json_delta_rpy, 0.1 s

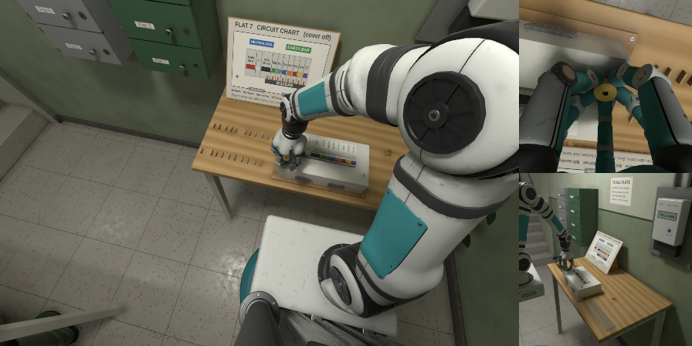R 404 198 91, 0 0 -100, 68 74 0, 18, tips 0 -17 145, 17 -4 145, 10 14 145, -10 13 145, -17 -4 145. Base. Camera 3 202 760, 43 10 -90, 23 -97 0

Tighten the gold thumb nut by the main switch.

{"arm": {"rotation": {"roll": -0.2, "pitch": 0.0, "yaw": -3.6}, "grip": 0.02, "thumb": {"thumb_x": 0.0, "thumb_y": 1.9, "thumb_z": -1.0}, "index": {"index_x": -2.9, "index_y": 1.0, "index_z": -2.0}, "middle": {"middle_x": -2.0, "middle_y": -2.0, "middle_z": -2.0}, "ring": {"ring_x": 1.0, "ring_y": -3.0, "ring_z": -2.0}, "little": {"little_x": 3.0, "little_y": 0.9, "little_z": -2.0}}}
